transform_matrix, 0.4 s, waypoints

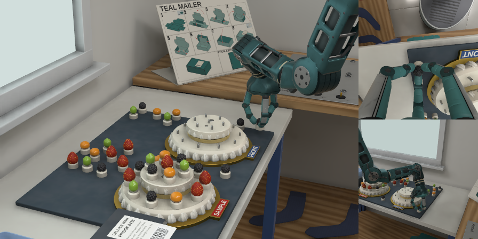R 402 -213 52, 0 0 -100, 36 93 0, 17, tips 0 -17 152, 14 8 152, -15 9 152. Base. Camera -253 1100 684, 54 -74 -40, -81 -59 1
matrix: -0.934 0.357 0.005 0.402 0.357 0.934 0.000 -0.213 -0.004 0.002 -1.000 0.052; gripper: 0.017; thumb: 0.000 -0.017 0.152; index: 0.014 0.008 0.152; middle: -0.015 0.009 0.152
base: 0.000 0.000 0.000

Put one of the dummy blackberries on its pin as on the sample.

matrix: -0.934 0.357 0.004 0.436 0.357 0.934 0.000 -0.140 -0.004 0.002 -1.000 0.094; gripper: 0.002; thumb: 0.000 -0.008 0.148; index: 0.002 0.002 0.146; middle: -0.003 0.002 0.146
